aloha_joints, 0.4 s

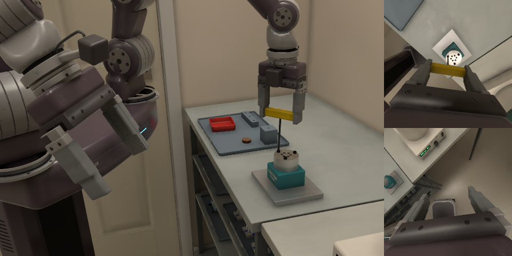R joints 27 -19 7 144 39 30 118, 321 -245 280, 47 11 -87, 8 -99 -8, 94. L joints 7 12 27 97 0 45 -113, 428 236 183, -1 -1 -100, 96 -27 -1, 75. Torso joints 697. Base. Camera 601 -594 503, -41 83 -38, 91 41 -7
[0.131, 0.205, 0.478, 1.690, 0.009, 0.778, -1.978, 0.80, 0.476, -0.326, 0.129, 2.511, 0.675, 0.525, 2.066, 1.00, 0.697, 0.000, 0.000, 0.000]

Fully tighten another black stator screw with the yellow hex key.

[0.125, 0.212, 0.478, 1.685, -0.001, 0.777, -2.421, 0.69, 0.474, -0.326, 0.128, 2.511, 0.673, 0.525, 2.069, 1.00, 0.697, 0.000, 0.000, 0.000]
